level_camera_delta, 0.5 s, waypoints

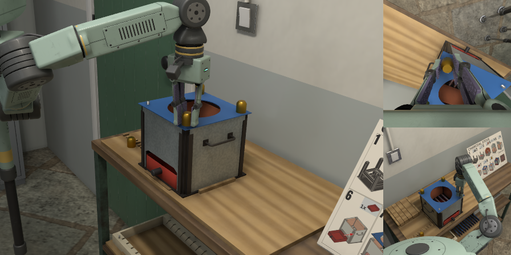R 5 382 968, 1 100 0, -88 1 47, 25. Base. Camera 600, 1 39 92, 100 -4 0

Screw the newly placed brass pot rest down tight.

R500499499500546501515 B500500500
